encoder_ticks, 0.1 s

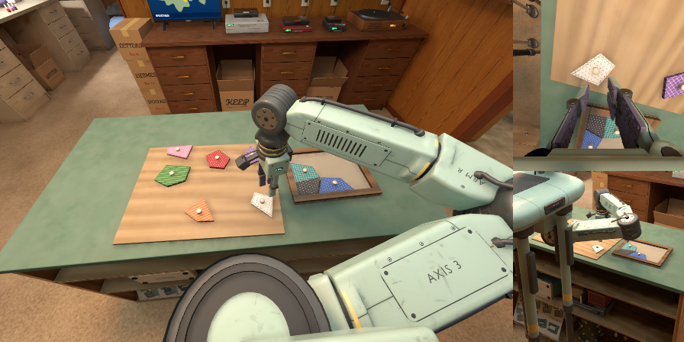R joints 82 101 -77 135 107 -91 130, 544 -70 87, 0 -1 -100, 97 26 0, 30. Torso joints 618. Base. Head -5 51. Camera 232 -7 542, 63 -6 -78, -9 -100 0
2981,3200,1177,3587,3267,1007,3523,30,618,0,0,2048,1991,2627

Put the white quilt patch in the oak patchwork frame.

2970,3192,1185,3615,3272,1010,3510,30,618,0,0,2048,1991,2627
